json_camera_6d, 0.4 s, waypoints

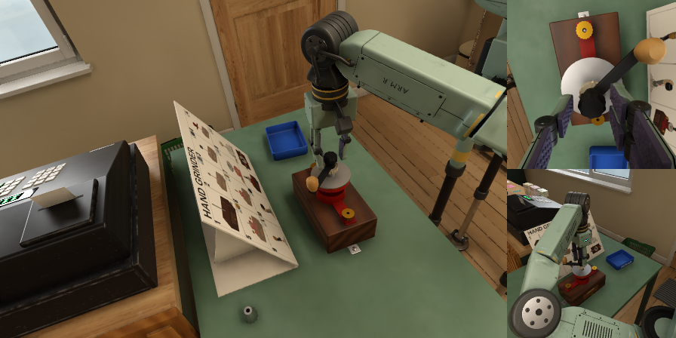R 163 -32 671, 17 70 69, -97 22 2, 40. Base. Camera 672, -17 -70 -69
{"arm": {"position": [0.163, -0.032, 0.671], "rotation": [0.143, 0.674, -0.725, -0.974, 0.225, 0.017], "gripper": 0.040}, "base": [0.000, 0.000, 0.000]}

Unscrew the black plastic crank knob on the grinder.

{"arm": {"position": [0.163, -0.032, 0.671], "rotation": [-0.716, 0.571, -0.400, -0.675, -0.423, 0.604], "gripper": 0.040}, "base": [0.000, 0.001, 0.000]}
